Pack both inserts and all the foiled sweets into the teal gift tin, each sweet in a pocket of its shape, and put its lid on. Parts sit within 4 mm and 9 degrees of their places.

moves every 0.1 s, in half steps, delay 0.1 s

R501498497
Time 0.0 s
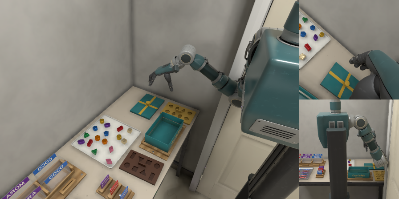C538 R519637450500600500408500539096t515488623i521606624m504606625r487607622l472604602e611627422

Rm500498500
Ri498500500m500481499r500489501l500498501
Ri496500500m500456485r500458494l502476507
Ri495500500m502444462r502436467l506446496
Ri496500500m502457456r503447447l507438468
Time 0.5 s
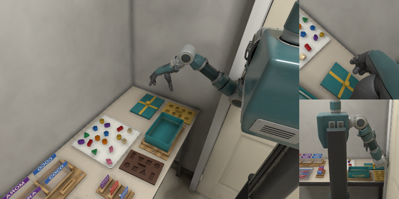C538 R519637450500600500408500539081t515488623i518606624m504563611r488565615l474579609e611627422

Rm502480467r502475452l504460454
hold
Rm500498493l501500485
Rm500500495r500500498l501500497
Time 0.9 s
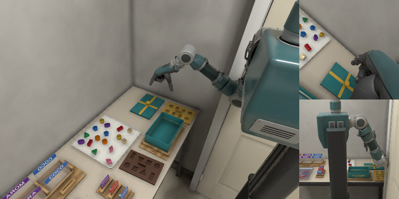C538 R519637450500600500408500539071t515488623i515605624m506543578r490540568l478539564e611627422

Rl501500498 B500504500
B502515500
Rr500500499l500500498 B504530500
Rl500500498 B506545500
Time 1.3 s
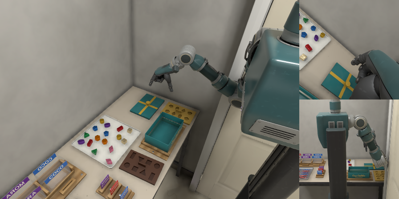C538 R518637448500600499408500539072t515488623i515605624m506543574r490540567l479539562e610627420

B506556500
B507563499
B507564499
B507561499
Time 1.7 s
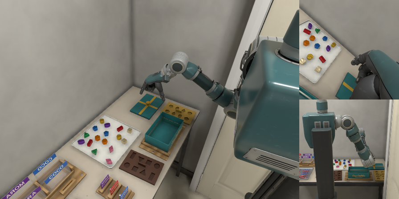C538 R505636427500600500408500539072t515488623i515605624m506543574r490540566l478539560e599627402

B507554500
B506544500
B504531500
B501515500
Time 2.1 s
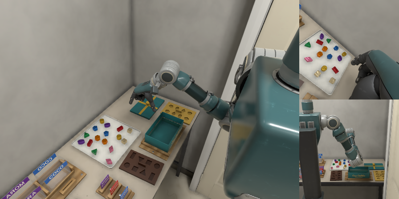C538 R494636407500600500408500540072t515488623i515605624m506543574r490540566l478539560e587627380

hold
hold
hold
hold
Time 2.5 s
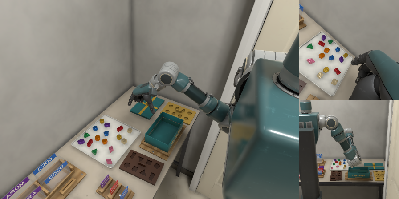C538 R495637408500600499408500540072t515488623i515605624m506543574r490540566l478539560e587627379

hold
hold
hold
hold
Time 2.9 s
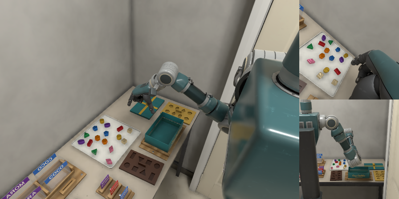C538 R494636407500600500408500540072t515488623i515605624m506543574r490540566l478539560e586627379

hold
hold
R501500496
R501508496e500510500
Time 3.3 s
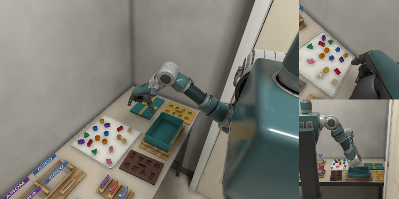C538 R494637407500600500408500540072t515488623i515605624m506543574r490540566l478539560e586627379

R501522497e501524502
R501538497e501538502
R501548497e504544499
R501554497e505546496
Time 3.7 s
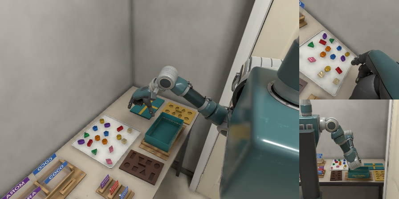C538 R494642407500600500408500540072t515488623i515605624m506543574r490540566l478539560e586631379

R501552497e505546496
R501546496e502544499
R501542496e500544500
R501540497e501544502
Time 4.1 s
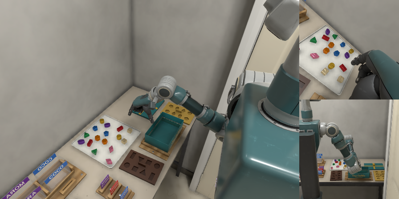C538 R494654407500600500408500540072t515488623i515605624m506543574r490540566l478539560e587643378

R501542497e501544502
R501542497e501544502
R499544498e500544500
R499542498e500544500
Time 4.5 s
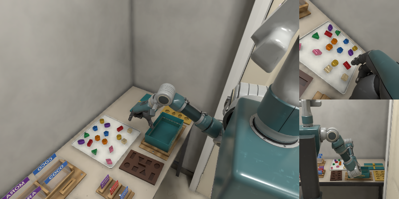C538 R494663407500600500408500540072t515488623i515605624m506543574r490540566l478539560e587652378

R501536497e499542503
R501524497e498536507
R501510497
hold
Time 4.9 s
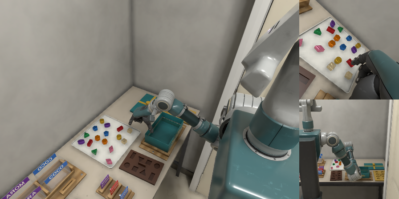C538 R494669407500600500408500540072t515488623i515605624m506543574r490540566l478539560e586658379

hold
hold
hold
R492510509t500503501i500492502
R486520521t500509501i500486501
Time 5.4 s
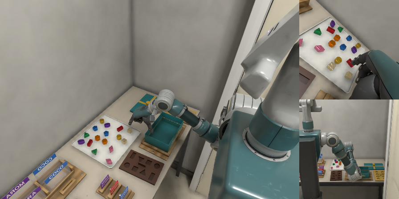C538 R494668407500600500408500540072t515488623i515605624m506543574r490540566l478539560e586659379

R480526529500502500500t500511501i500484501
R479526528t500511501i500488500
R479526528502504499500t500511500i500489500
R481524527t500512500i500487500
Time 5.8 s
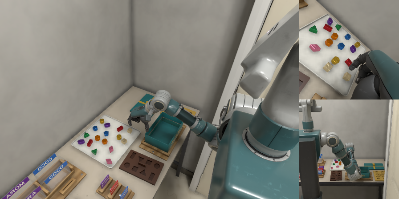C538 R490673412500600499408500540052t515499624i515589625m506543574r490540566l478539560e584659380

R481524527t500511500i500488500
R481526527501502502500t500511500i500495500
R479526528t500510500i500496500
R481526527500504500500t500502500i500496500l501500499
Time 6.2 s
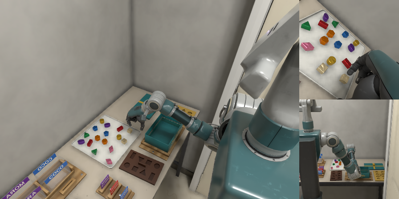C538 R485679419500600500409500542031t515513625i516576625m506543574r490540566l478539560e579659382

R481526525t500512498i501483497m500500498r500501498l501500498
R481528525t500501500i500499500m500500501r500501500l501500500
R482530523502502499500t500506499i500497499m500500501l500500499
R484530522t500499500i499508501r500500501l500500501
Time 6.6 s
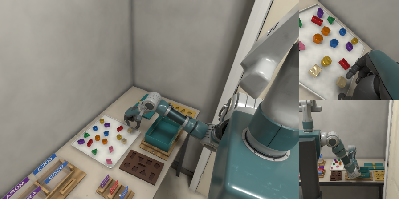C538 R482684425500600499410501543018t515522624i516565624m506543573r490540565l479539559e576659383

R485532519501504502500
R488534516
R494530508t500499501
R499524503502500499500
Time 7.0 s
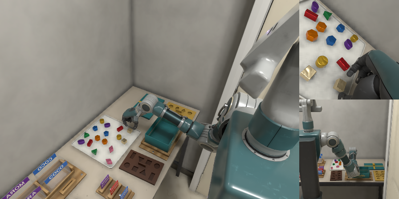C538 R479691429500600499411500545022t515521624i515573625m506543574r490540566l479539560e573659383

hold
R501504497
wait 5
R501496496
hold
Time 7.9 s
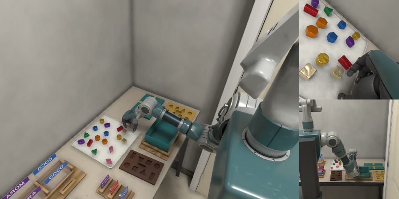C538 R478694430500600500411500545023t515520625i515573625m506543574r490540566l479539560e572659383

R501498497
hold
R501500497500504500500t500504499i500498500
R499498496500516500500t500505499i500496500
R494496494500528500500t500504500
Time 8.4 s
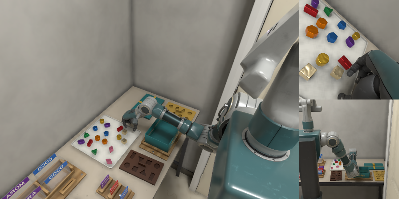C538 R478694430500600500412500547021t515522624i515572625m506543574r490540566l479539560e572660381

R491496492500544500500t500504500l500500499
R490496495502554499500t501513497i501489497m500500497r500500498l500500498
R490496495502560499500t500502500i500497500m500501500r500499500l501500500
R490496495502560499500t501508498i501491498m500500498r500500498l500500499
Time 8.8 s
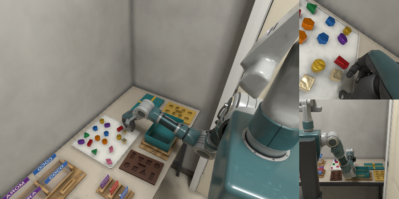C538 R476694429500600500431500572008t516531623i516565624m506543573r490540565l478539559e564663373

R492496494500560500500t499493502i499505502m500500502r500500501l500500501e449508466
R492496494500560500500e456500487
R492496494502560499500e462492506
R492496494502560499500r500500501e461488515
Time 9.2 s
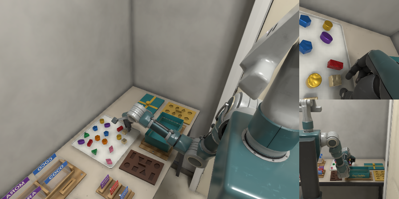C538 R475693429500600499467501595014t515527624i515567626m506543574r490540565l478539559e555664369

R492496496502560499500t500499500e457484516
R492496496500560500500e454482519
R490496495500560500500e450478522
R492496494500560500500e445476519
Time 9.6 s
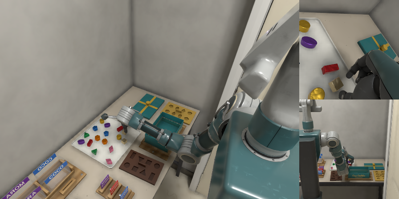C538 R473693428500600500509500600016t515525625i515568626m506543574r490540566l478539560e546661372

R492498494500560500500e438476503
R494502494500556500500
R496504495500536500500
R499506496
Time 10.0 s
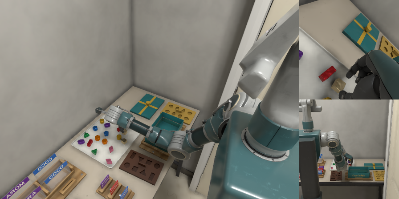C538 R471693428499600500544500590016t515525625i515568626m506543574r490540566l478539560e537657372

R502504499500502500500
hold
hold
hold
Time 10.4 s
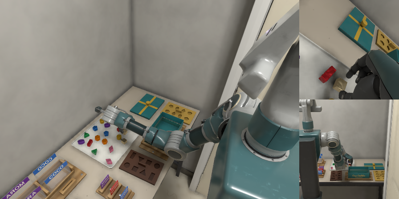C538 R471694428500600500550500587016t515525625i515568626m506543574r490540566l478539560e535657371

R499510498
R500520500502498499500
R500522500
R501516497
hold
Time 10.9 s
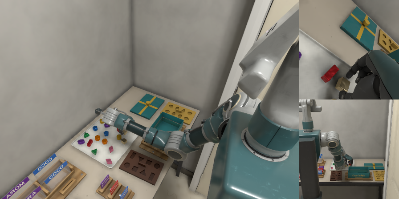C538 R471697428500600500549500587016t515525625i515568626m506543574r490540566l478539560e535657371

hold
hold
hold
R500498500t500506500i500494500
R500498500501500502500
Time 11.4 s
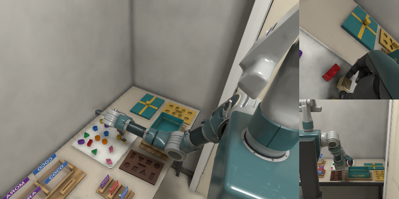C538 R471699428500600500549500587016t515525625i515568626m506543574r490540566l478539560e535657371

Rt500506500i500494500
Rt500501499i500497499
Rt501505498i501493498m500500499r500500499l501500499
Rt501507498i501492498m500500497r500500497l501500497
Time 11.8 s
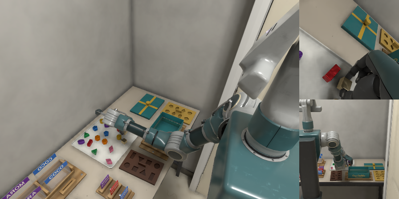C538 R471698428499600501549500587010t515529624i515563626m506543574r490540566l478539559e535657371

hold
R503494495500498500500m500500497r500500497
R508478487500492500500m500500497r500500497l500500498
R517460476500482500500m500500497l500500498
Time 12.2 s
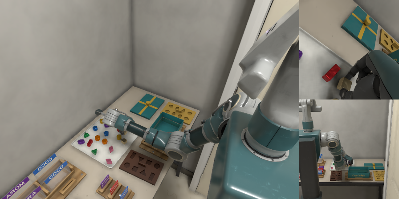C538 R471698428499600500548500588009t515529624i515563626m506544571r490540563l479539557e535657371

R531460459500464500500
R543470442500448500500m500500497r500501498l501501498
R548482434500440500500e606530498
R548486432500440500500e610520503
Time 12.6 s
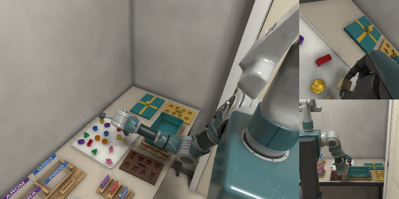C538 R479691417499600500517500599009t515529624i515563626m506544567r490541560l479540554e553663369

R548490432500440500500m500501498r500501498l500501499e609510507
R547492430500438500500
R550494432500438500500
R550494432500438500500
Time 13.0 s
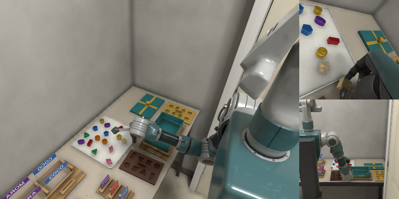C538 R488689403499600500474499596009t515529624i515563626m506545566r490541558l479541553e575664370

R550496432500440500500
R550498432499440498500
R550502432499440498500e599454536
R547506435498438501500e596444543
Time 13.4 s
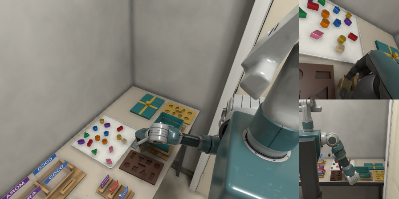C538 R498689390500600500436499577009t515529624i515563626m506545565r490541558l479541553e596658374

R543516442498438501500e584440547
R534522454498442501500e566440548
R521524472500458500500
R508520487500476500500
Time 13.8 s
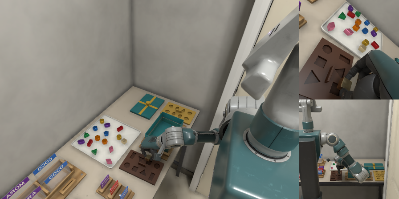C538 R505692380500600500413500549009t515529624i515563626m506545565r490541558l479541553e608649381

R501514496500490500500
hold
hold
hold
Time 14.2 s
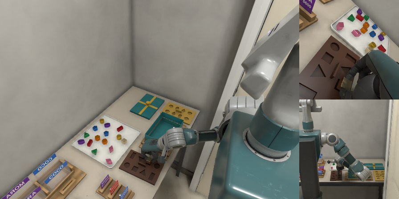C538 R505694380500600500410500543009t515529624i515563626m506545565r490541558l479541553e610646384

hold
hold
R498500501
hold
R497500499
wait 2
